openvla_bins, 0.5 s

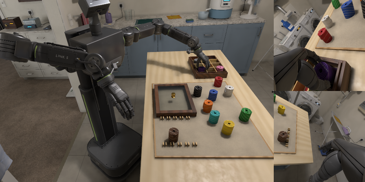R -54 71 682, 7 81 59, 75 35 -56, 81, tips 13 -10 103, 18 89 104, 3 90 105, -11 90 102, -24 88 86. L 479 -170 1299, 7 81 59, -77 -33 55, 45, tips 13 -10 105, 20 -67 105, 5 -67 106, -8 -36 47, -18 -35 42. Base. Camera 723, -7 -81 -59

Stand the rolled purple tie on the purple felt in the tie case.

128 128 128 128 128 128 255 128 128 128 128 128 128 128 128 128 128 128 128 128 128 128 128 128 128 128 128 128 174 128 133 128 128 124 128 128 124 128 128 128 128 128 128 128 128 128 128
